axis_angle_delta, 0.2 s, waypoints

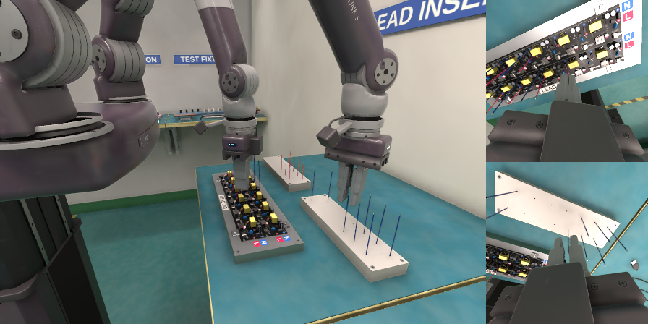R 512 -175 104, 0 0 -100, 54 -84 0, 12. L 329 -41 92, 0 1 -100, -53 -85 -1, 0. Base. Camera 228 -516 326, 20 92 -35, 97 -22 -2

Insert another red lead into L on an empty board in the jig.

right position: 0.0 0.0 0.0; rotation: -0.95 0.30 0.00 0.1; gripper: 0.0
left position: 0.0 0.0 -0.2; rotation: -0.99 -0.13 0.00 0.5; gripper: 1.2
base: 0.0 0.0 0.0
